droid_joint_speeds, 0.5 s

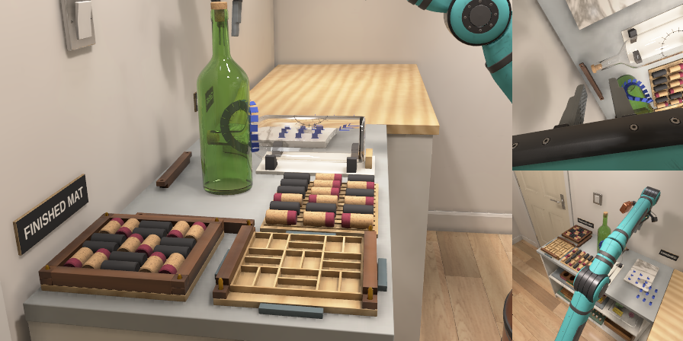R joints -11 33 41 7 103 -79, 927 197 286, 2 13 -99, -100 -3 -3, 34. Camera 338 1398 405, 38 -87 -32, -92 -39 -3

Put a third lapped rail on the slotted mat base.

[-0.18, 0.11, 0.26, -0.17, -0.39, -0.01, 0.69]
